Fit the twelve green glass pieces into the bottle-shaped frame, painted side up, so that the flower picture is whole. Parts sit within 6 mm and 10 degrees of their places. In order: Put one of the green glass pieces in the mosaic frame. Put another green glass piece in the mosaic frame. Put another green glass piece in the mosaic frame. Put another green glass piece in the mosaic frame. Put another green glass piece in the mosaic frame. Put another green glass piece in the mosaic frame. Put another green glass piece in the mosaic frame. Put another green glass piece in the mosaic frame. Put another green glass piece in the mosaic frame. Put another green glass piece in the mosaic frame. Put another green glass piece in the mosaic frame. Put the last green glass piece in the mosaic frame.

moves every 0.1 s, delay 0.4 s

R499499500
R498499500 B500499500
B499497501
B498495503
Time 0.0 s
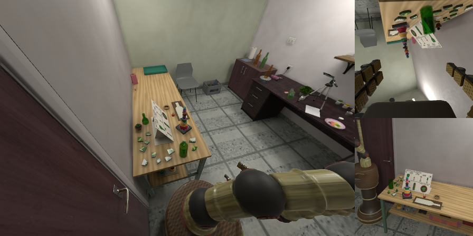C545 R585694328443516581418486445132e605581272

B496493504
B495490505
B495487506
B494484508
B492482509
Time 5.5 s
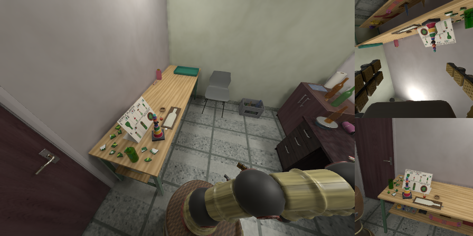C545 R585694328443516581418486445132e605581272

hold
B501497502
B505492507
B510484514
B515477521
B520470527
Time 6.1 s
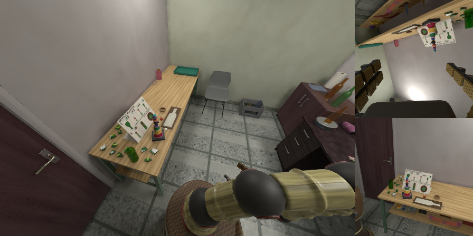C545 R585694328443516581418486445132e606581273

B524463532
B527457537
B531453541
B534449545
B536446548
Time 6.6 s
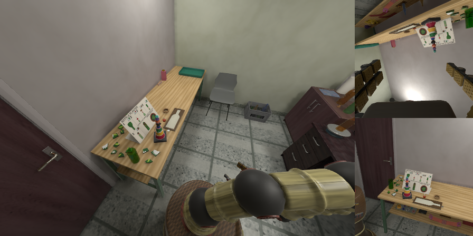C544 R585694329443516581418486445132e606581274

B538444550
B539443551
B539442552
B538443551
B537445549
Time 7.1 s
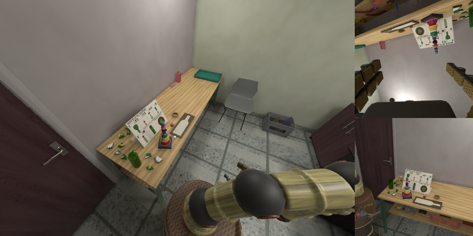C545 R585694329443516581418486445132e606581278

B535448546
B533452543
B529456539
B525461534
B521467529
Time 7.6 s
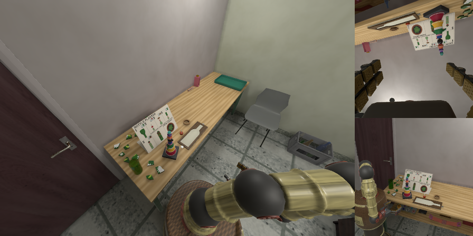C545 R585694328443516580418486444132e605581272

B517474523
B512481517
B508489510
hold
hold
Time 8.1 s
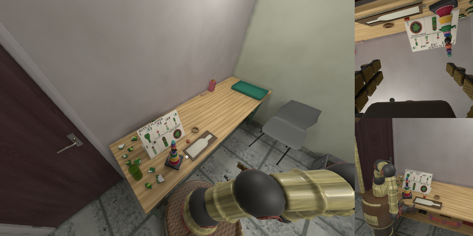C545 R585694327443516580418486444132e605581272

hold
hold
hold
hold
hold
